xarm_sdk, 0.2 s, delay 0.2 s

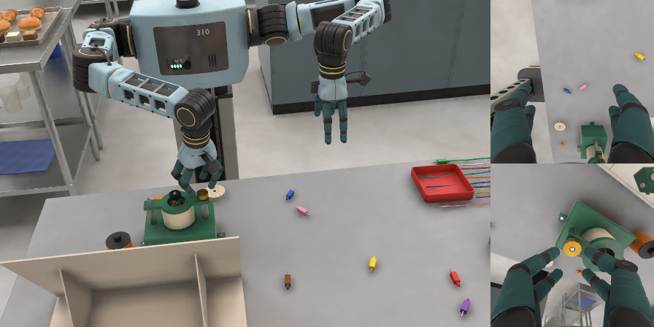R 503 -3 164, -15 -8 -98, 48 -88 0, 34, tips 19 -25 131, 19 25 132, -19 23 131, -19 -23 131. L 409 331 236, 0 0 -100, 100 0 0, 112, tips 19 66 131, 19 -66 131, -19 -66 131, -19 66 131. Base. Camera 1477 75 885, -82 3 -57, 8 99 -6
right.set_servo_cartesian([503.4, -3.4, 163.9, 179.9, 9.9, 28.8])
right.set_gripper_position(259)
right.move_thumb(19.0, -25.2, 131.1)
right.move_index(18.6, 25.0, 131.5)
right.move_middle(-18.6, 22.7, 130.9)
right.move_ring(-18.6, -22.7, 130.8)
left.set_servo_cartesian([409.2, 330.8, 236.0, -179.9, 0.1, 90.0])
left.set_gripper_position(850)
left.move_thumb(18.6, 66.1, 131.0)
left.move_index(18.6, -66.1, 131.0)
left.move_middle(-18.6, -66.1, 131.0)
left.move_ring(-18.6, 66.1, 131.0)
base.move(0.0, 0.0, 0.0)

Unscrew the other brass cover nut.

right.set_servo_cartesian([504.4, 14.7, 163.7, 180.2, 9.7, -33.4])
right.set_gripper_position(254)
right.move_thumb(19.0, -25.0, 131.1)
right.move_index(18.6, 25.0, 131.6)
right.move_middle(-18.6, 24.7, 130.9)
right.move_ring(-18.6, -24.7, 130.8)
left.set_servo_cartesian([409.0, 330.9, 236.1, -180.0, 0.2, 90.0])
